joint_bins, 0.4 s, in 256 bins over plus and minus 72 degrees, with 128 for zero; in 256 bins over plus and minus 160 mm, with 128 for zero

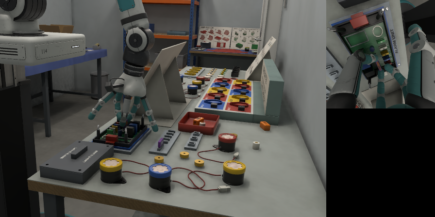R joints 2 34 128 -1 30 -109, 406 -11 856, -20 0 -98, -30 95 6, 28, tips 0 -23 145, 95 -31 142, 11 15 144, -13 20 147, -100 -33 140. Torso joints 734. Base. Camera 761 -900 1168, -24 93 -28, 97 26 4

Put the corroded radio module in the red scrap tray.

127 113 131 128 133 124 21 128 128 128 126 129 129 128 128 128 128 128 128 128 128 128 128 128 128 128
